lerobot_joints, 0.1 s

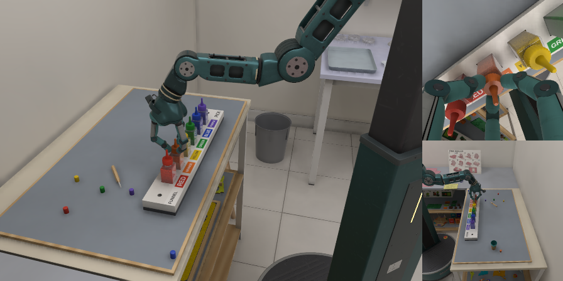R joints -64 24 71 6 -62 169, 278 432 112, -4 -11 -99, -27 -95 12, 21, tips 0 -19 151, 18 10 151, -15 8 150. Torso joints 824. Base. Camera -580 732 706, 76 -36 -54, -43 -90 -1
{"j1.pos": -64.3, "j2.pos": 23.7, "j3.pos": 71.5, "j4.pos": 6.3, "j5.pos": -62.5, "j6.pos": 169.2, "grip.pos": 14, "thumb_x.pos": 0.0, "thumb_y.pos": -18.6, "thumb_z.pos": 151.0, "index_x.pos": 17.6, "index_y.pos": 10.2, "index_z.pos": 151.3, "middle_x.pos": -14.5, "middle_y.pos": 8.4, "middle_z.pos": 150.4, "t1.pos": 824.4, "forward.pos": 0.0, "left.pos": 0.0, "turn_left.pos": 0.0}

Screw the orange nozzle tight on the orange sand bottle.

{"j1.pos": -64.1, "j2.pos": 23.4, "j3.pos": 72.3, "j4.pos": 5.7, "j5.pos": -62.7, "j6.pos": 169.7, "grip.pos": 5, "thumb_x.pos": 0.0, "thumb_y.pos": -15.1, "thumb_z.pos": 149.6, "index_x.pos": 12.6, "index_y.pos": 7.2, "index_z.pos": 149.8, "middle_x.pos": -10.0, "middle_y.pos": 5.9, "middle_z.pos": 148.9, "t1.pos": 824.4, "forward.pos": 0.0, "left.pos": 0.0, "turn_left.pos": 0.0}
